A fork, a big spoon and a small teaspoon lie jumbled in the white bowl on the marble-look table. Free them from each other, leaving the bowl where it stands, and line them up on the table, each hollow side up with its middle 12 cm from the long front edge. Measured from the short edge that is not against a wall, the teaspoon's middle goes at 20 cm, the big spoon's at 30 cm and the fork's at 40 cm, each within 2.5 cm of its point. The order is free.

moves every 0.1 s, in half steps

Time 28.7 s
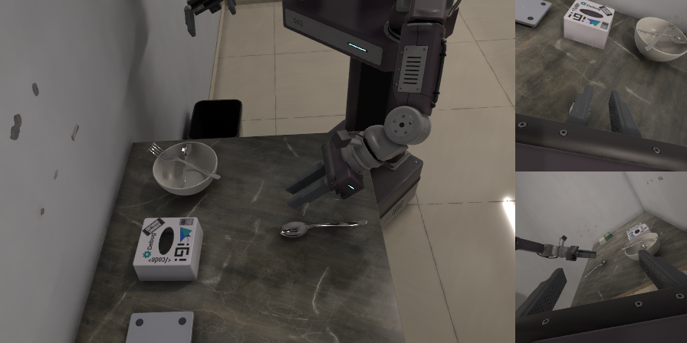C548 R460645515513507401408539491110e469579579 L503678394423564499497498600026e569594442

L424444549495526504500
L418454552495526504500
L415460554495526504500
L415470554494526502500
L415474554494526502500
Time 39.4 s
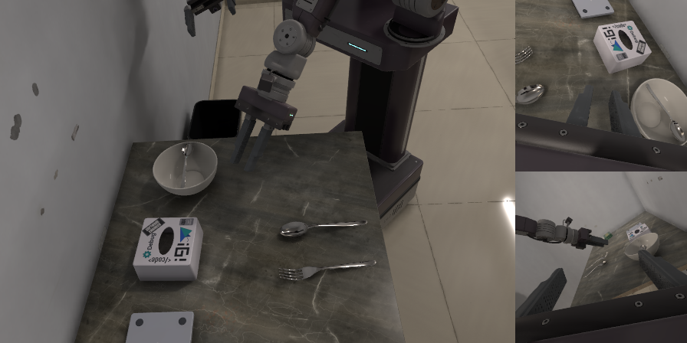C548 R460645515513507401408539491110e470579579 L477668409456575450419491558026e547576473

L458490553498464501500
L458490553497464503500
L455492552497464505500
L454492554498466507500
L450494556498466510500
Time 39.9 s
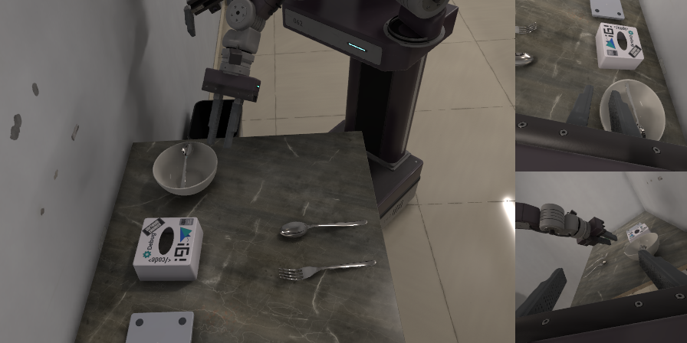C548 R460645515513507401408539491110e470579579 L465665424473573437405489528026e534582484

L447496559497468513500
L441500561499476514500
L439506558499484514500
L449514539499492511500
L464518519499498508500
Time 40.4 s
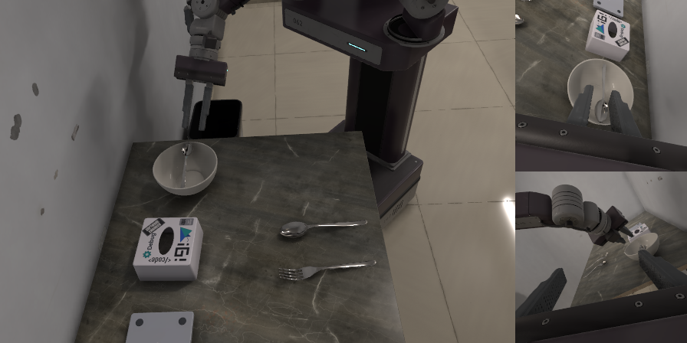C548 R460645515513507401408539491110e470579579 L450667438479569431403479509026e523595494

L482512507
L496502501
hold
hold
hold
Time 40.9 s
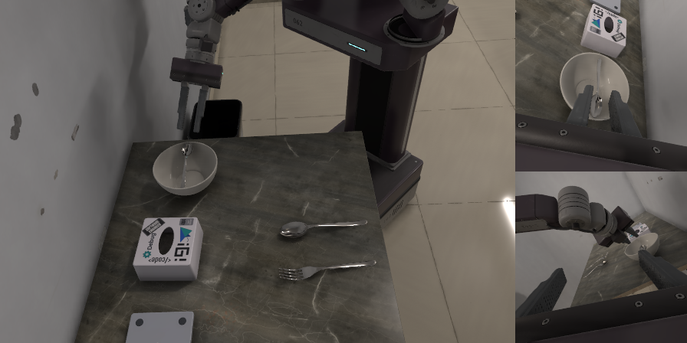C548 R460645515513507401408539491110e470579579 L447669439477569431403477509026e522598494

hold
L503498497
L505498496
hold
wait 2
L498510488
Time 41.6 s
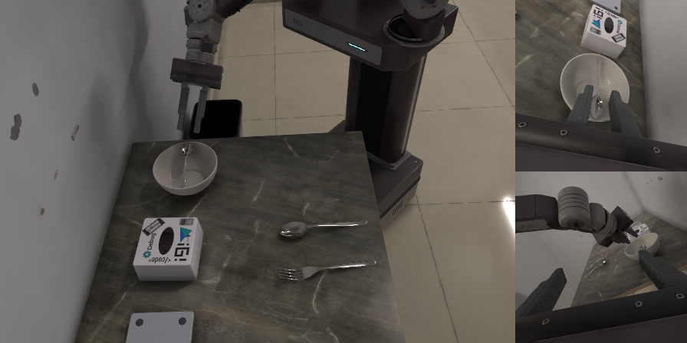C548 R460645515513507401408539491110e470579579 L448669439477569431403477509026e522598494

L495522475500498500500
L492536465501494502500
L491542461501494502500
L492538465
L494532477
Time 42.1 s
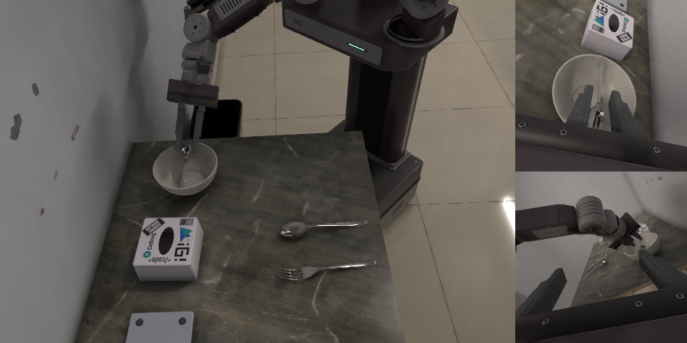C548 R460645515513507401408539491110e470579579 L445677431480569431403477506026e518609489

L497524484
L500518490
L501510494
hold
hold
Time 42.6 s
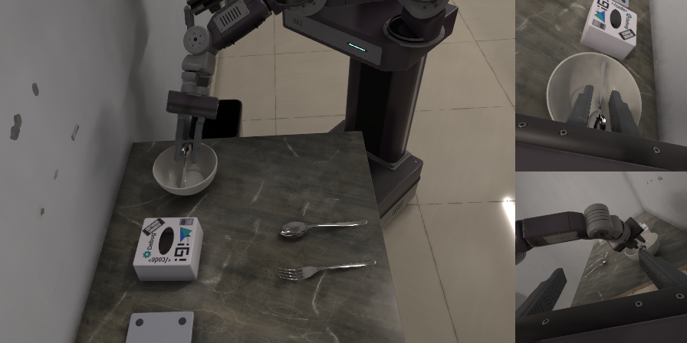C548 R460645515513507401408539491110e470579579 L444682428479569431403477506026e518614488

L503498500500498500474
hold
hold
hold
L503496500
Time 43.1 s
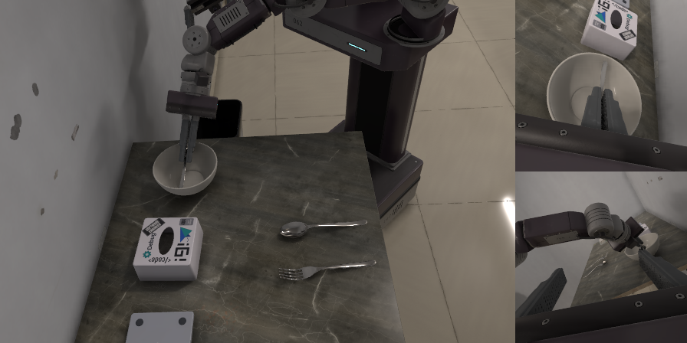C548 R460645515513507401408539491110e470579579 L444682428480569430403477505004e517615488

L503488500
L503476500500502503500
L503462500
L503452500500502503500
L503456500
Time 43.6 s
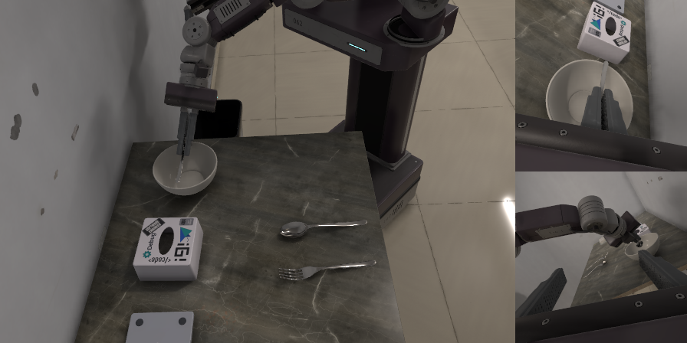C548 R460645515513507401408539490110e470579579 L444675428478569431403475506004e519609488

L503466500
L503480500
hold
hold
hold
hold
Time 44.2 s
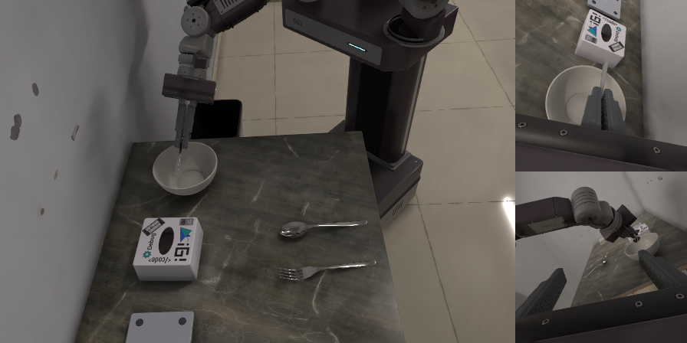C548 R460645515513507401408539491110e470579579 L444671428478568431403475506004e519607488

L520498496500500497500
L539498491502502493500
L552500488504506489500
L559502487507510486500
L559502487507516486500
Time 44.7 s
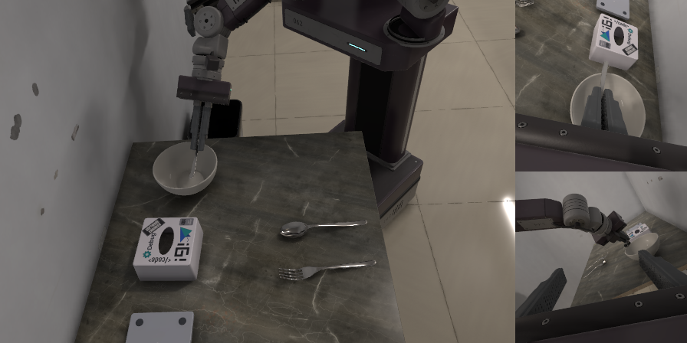C548 R460645515513507401408539490110e470579579 L455671425479572434402483512004e524597486

L557502487507522489500
L558502489508528494500
L559502490509534495500
L561504489510536497500
L559506490510536497500
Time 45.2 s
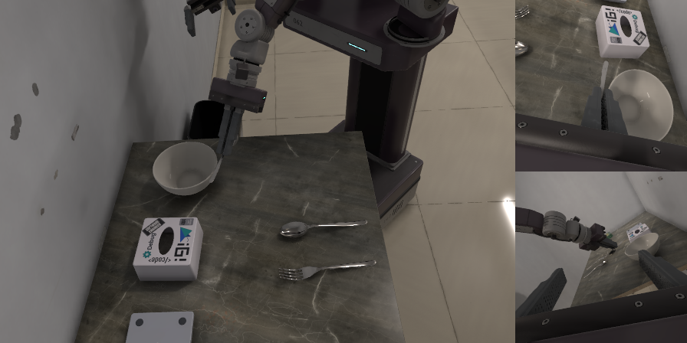C548 R460645515513507401408539490110e469579579 L469672422466578447409486538004e537581480

L559506490510536500500
L558506491510538502500
L558506491509538505500
L558508491508536506500
L559508493506536508500
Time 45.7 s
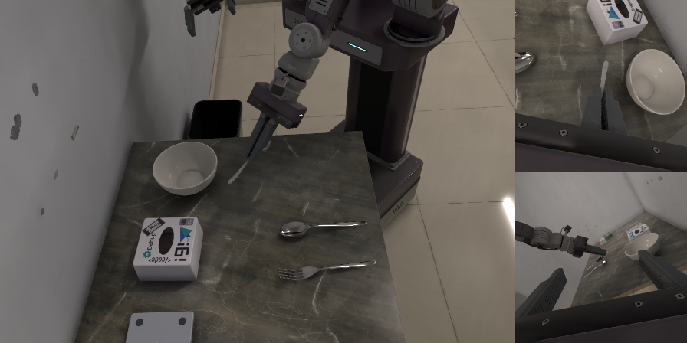C548 R460645515513507401408539490110e469579579 L484674420448579468427479565004e550574472

L559508493506538508500
L559508493505538509500
L559510493503536510500
L556510493502536512500
L556510493500538510500
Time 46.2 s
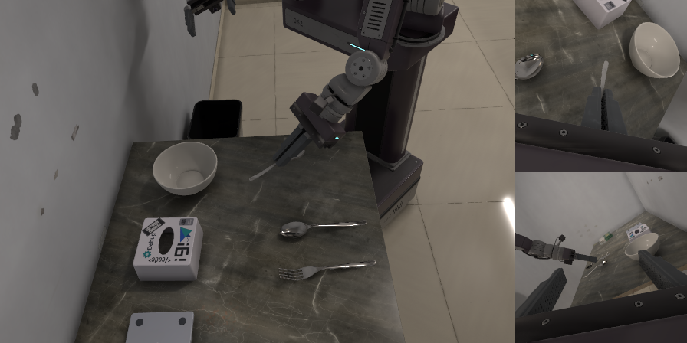C548 R460645515513507401408539490110e469579579 L499677418434575490456472585004e562575460

L558512491498538510500
L558514491496536511500
L562522490493536511500
L565530488491532508500
L562548488495520504500
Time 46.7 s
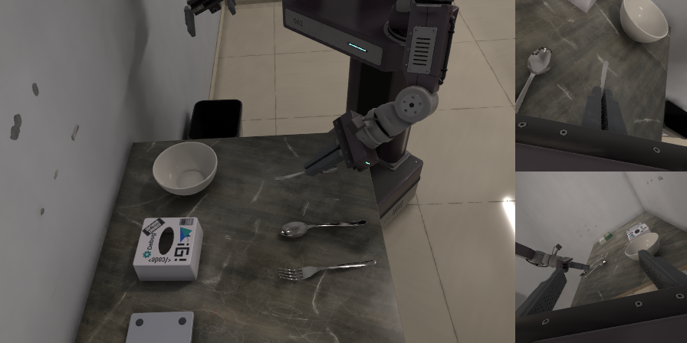C548 R460645515513507401408539490110e469579579 L513682415428569507485474595004e572584447

L554560490503508500500
L535556495
L516542497
L503530500
L501522502
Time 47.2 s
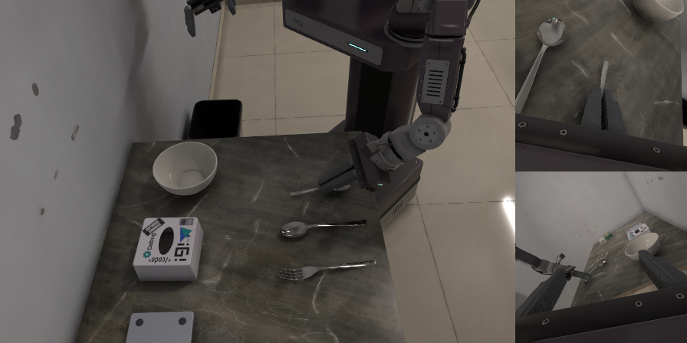C548 R460645515513507401408539491110e469579579 L521695413428569511488473595004e576594440

L501512502
L501502502500500500522
L501498502
hold
hold
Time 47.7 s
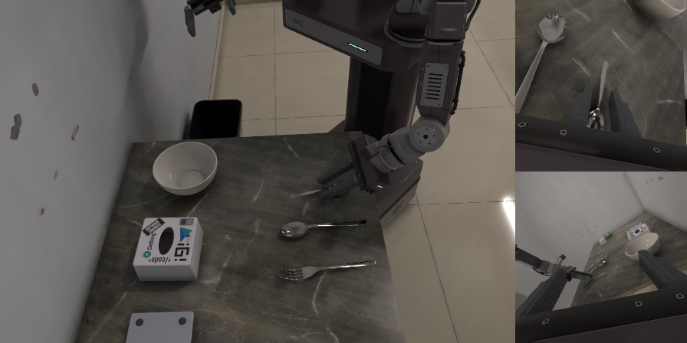C548 R460645515513507401408539491110e469579579 L521696413428569511488473595026e576595439

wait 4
L500498503
hold
hold
hold
L501482502
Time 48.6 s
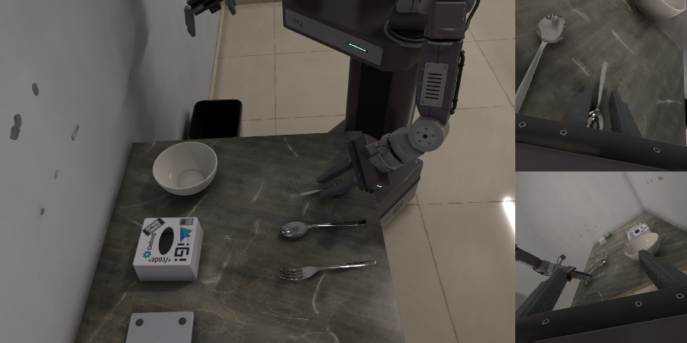C548 R460645515513507401408539491110e469579579 L521696414428569511488473595026e576595439

L504462502
L513436500
L520418499
L529410497
L535414495
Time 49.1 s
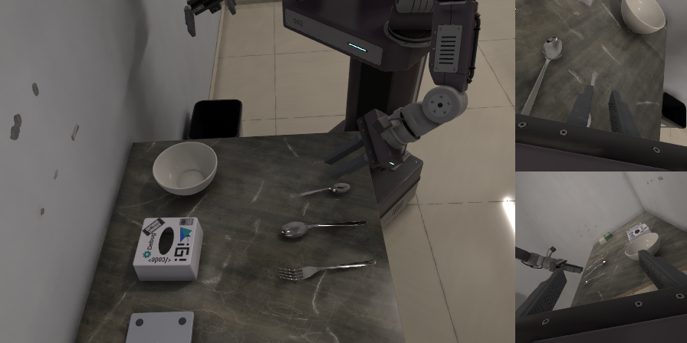C548 R460645515513507401408539490110e469579579 L526677413428569510488473596026e579583446

L533432496
L524452498
L513476500
L504492499
hold
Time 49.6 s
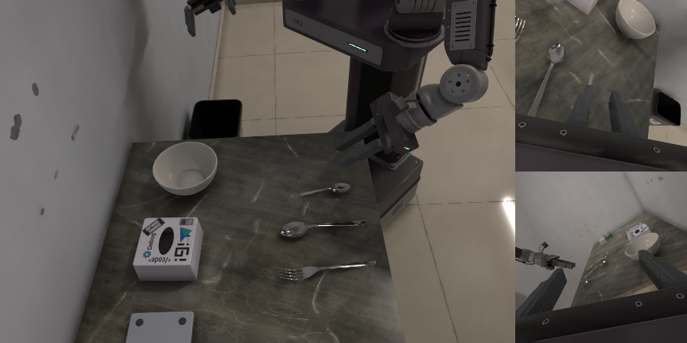C548 R460645515513507401408539491110e469579579 L530669412428569511488473595026e583578451

hold
hold
hold
hold
hold
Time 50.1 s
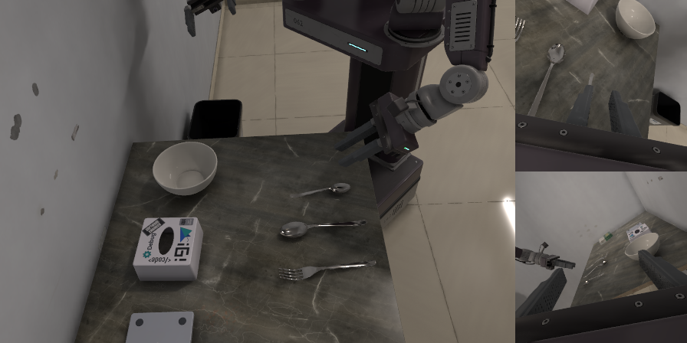C548 R460645515513507401408539491110e469579579 L530669412428569511488473595026e583578451

hold
L501498502
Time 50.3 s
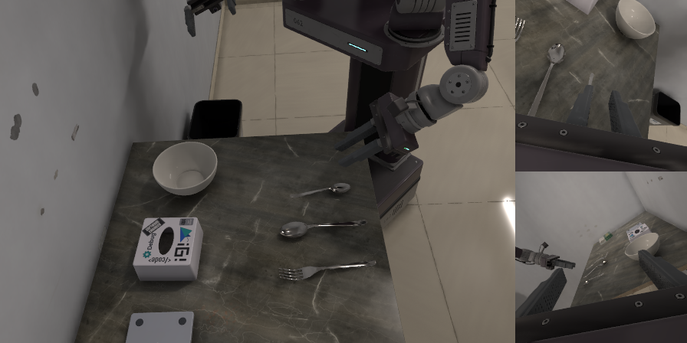C548 R460645515513507401408539491110e469579579 L530669412428569511488473595026e583578451

done
